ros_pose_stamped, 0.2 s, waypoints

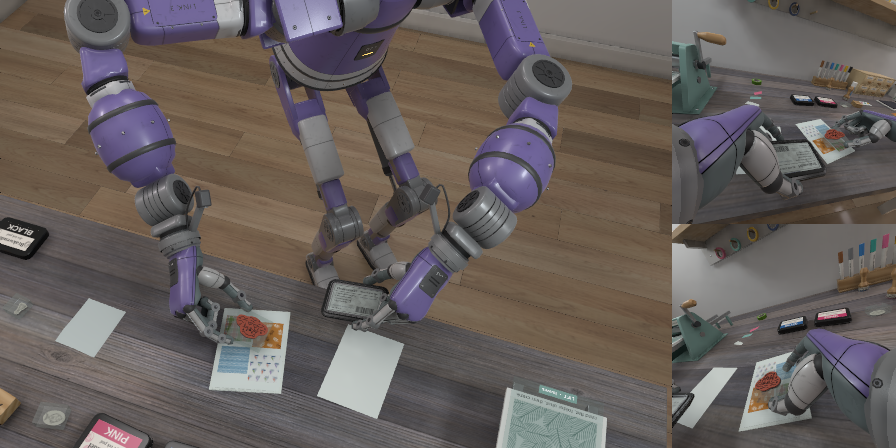R 482 -470 33, 58 53 -61, 67 -74 0, 30, tips 15 15 124, 14 75 125, 6 45 63, -10 43 55. L 557 -283 65, -46 -54 -71, -76 65 0, 44, tips 15 -5 124, 15 -86 125, 6 -43 65, -10 -41 58. Camera 975 -540 878, -56 28 -78, 44 90 0
right_pose: {position: {x: 0.4823, y: -0.4705, z: 0.0331}, orientation: {x: -0.838, y: -0.323, z: -0.409, w: 0.159}}
right_gripper: {position: 0.0295}
right_thumb: {thumb_x: 0.0150, thumb_y: 0.0153, thumb_z: 0.1243}
right_index: {index_x: 0.0140, index_y: 0.0749, index_z: 0.1249}
right_middle: {middle_x: 0.0063, middle_y: 0.0448, middle_z: 0.0626}
right_ring: {ring_x: -0.0102, ring_y: 0.0431, ring_z: 0.0553}
left_pose: {position: {x: 0.5572, y: -0.2831, z: 0.0654}, orientation: {x: 0.389, y: -0.838, z: 0.161, w: 0.347}}
left_gripper: {position: 0.0442}
left_thumb: {thumb_x: 0.0148, thumb_y: -0.0054, thumb_z: 0.1242}
left_index: {index_x: 0.0149, index_y: -0.0857, index_z: 0.1250}
left_middle: {middle_x: 0.0060, middle_y: -0.0435, middle_z: 0.0654}
left_ring: {ring_x: -0.0101, ring_y: -0.0411, ring_z: 0.0583}

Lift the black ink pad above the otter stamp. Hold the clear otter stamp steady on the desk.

right_pose: {position: {x: 0.4868, y: -0.4349, z: 0.0332}, orientation: {x: -0.838, y: -0.323, z: -0.409, w: 0.159}}
right_gripper: {position: 0.0145}
right_thumb: {thumb_x: 0.0172, thumb_y: 0.0448, thumb_z: 0.1172}
right_index: {index_x: 0.0183, index_y: 0.0481, index_z: 0.1176}
right_middle: {middle_x: 0.0063, middle_y: 0.0448, middle_z: 0.0625}
right_ring: {ring_x: -0.0101, ring_y: 0.0432, ring_z: 0.0552}
left_pose: {position: {x: 0.5576, y: -0.2820, z: 0.0654}, orientation: {x: 0.388, y: -0.837, z: 0.163, w: 0.349}}
left_gripper: {position: 0.0299}
left_thumb: {thumb_x: 0.0152, thumb_y: -0.0133, thumb_z: 0.1242}
left_index: {index_x: 0.0154, index_y: -0.0782, index_z: 0.1250}
left_middle: {middle_x: 0.0060, middle_y: -0.0435, middle_z: 0.0663}
left_ring: {ring_x: -0.0100, ring_y: -0.0411, ring_z: 0.0582}
